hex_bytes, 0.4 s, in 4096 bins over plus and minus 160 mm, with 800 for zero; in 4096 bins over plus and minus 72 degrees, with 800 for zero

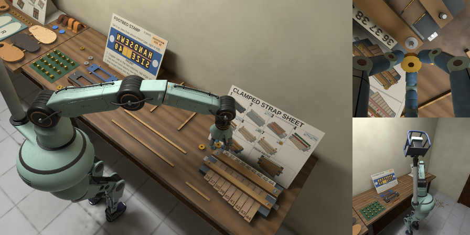R 188 1025 644, 1 100 0, -92 1 40, 24, tips 0 -20 146, 17 10 146, -17 10 146. Base. Camera 1954, 0 79 61, 100 0 0

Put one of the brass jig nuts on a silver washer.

8427D688F8008007F2F06800800800800800800800800800800800800
